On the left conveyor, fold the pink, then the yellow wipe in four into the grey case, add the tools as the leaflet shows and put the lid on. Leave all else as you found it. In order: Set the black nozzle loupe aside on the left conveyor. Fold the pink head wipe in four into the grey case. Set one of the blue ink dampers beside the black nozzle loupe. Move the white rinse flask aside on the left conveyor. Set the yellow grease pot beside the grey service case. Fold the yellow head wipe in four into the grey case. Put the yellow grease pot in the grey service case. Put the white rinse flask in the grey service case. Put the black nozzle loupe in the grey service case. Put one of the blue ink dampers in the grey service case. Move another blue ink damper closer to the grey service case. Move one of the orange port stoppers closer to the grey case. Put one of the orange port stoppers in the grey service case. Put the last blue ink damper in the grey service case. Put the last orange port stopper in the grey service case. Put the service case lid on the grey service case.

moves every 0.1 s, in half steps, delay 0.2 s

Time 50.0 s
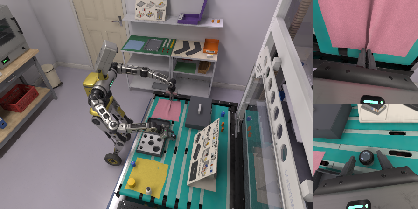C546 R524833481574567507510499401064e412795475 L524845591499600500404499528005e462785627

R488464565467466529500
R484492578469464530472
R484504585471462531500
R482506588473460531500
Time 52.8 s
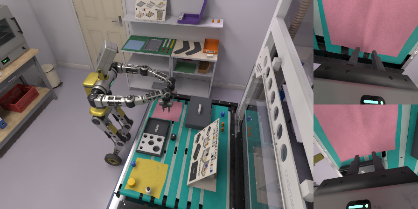C546 R510827540500600500596500472036e440776523 L522837587500600500403500525036e463782628

R499536487500498500500 L504522500
R498570475500496500500 L508540501
R498576479 L506542501
R499560493500498500500 L502530501
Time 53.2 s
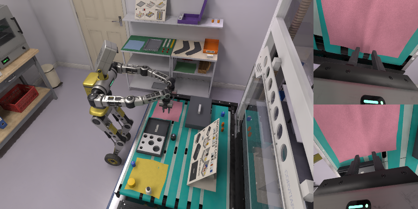C546 R510832538500600500596500473036e440778522 L522840588500600500403500525036e463782629

R500544500500498500500 L498516499
R500532500 L499506497500500500488
R501518503500498500500 L500506500
R501508503500498500488 L501506503500500500490
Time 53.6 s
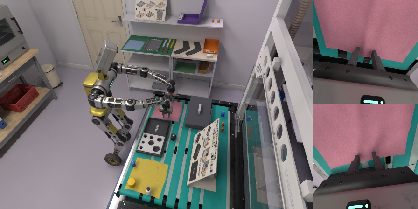C546 R510844536500600500597500475036e440784521 L523845588500600500403500525031e462785627

R502508501 L502506501500500500490
R501508498500500500490 L500506500500500500486
R501508498500500500490
R500508500502500501490 L501506503
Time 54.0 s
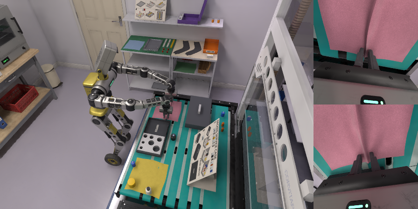C546 R510845537500600500597500476024e440785521 L523845587501600500403501525012e462785627

R500508500502500501490 L502506501501500503500
R499508497500500500490 L500506500
R498508499499500502486
R499508502
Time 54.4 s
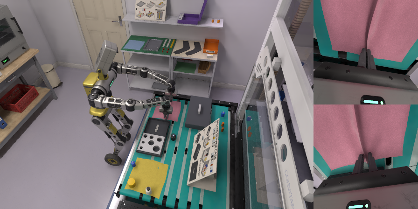C546 R510845536501600500597499476009e440785521 L523845587500600500403500525002e462785626

hold
hold
R507472499500500496500 L505470498500500496500
R512436499498500490500 L510434498497500492500
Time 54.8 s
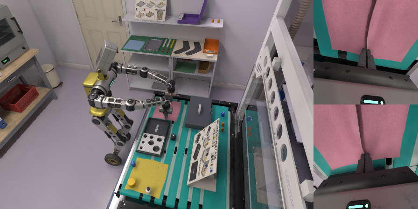C546 R510845537500600500597500476002e440785521 L523845587500600500403500525002e462785626

R512410497497502488500 L512412499496500489500
R508410497499500488500 L508412497496500489500
R511414496499500488500 L511412496497500488500
R512414497496500489500 L511414496497500488500
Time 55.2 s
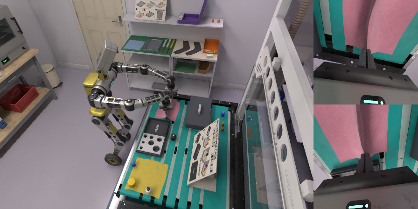C546 R512831536507600498597493475002e439780517 L524831587506600498403507525002e463780630

R510412498496500489500 L512414499499500488500
R504424500498500490500 L507424499498500490500
R480478504501500498500 L480476504498500499500
R453532512501500507500 L452532513501500507500
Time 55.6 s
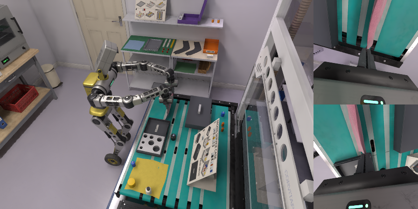C546 R514812536515599496596484476002e438770515 L527812586515599496404516525002e463771633

R440562517503500512500 L440564517503500512500
R435564517503500512500 L435566517502500514500
R435564517505500513500 L433564516502500514500
R435564517505500513500 L435562517503500512500
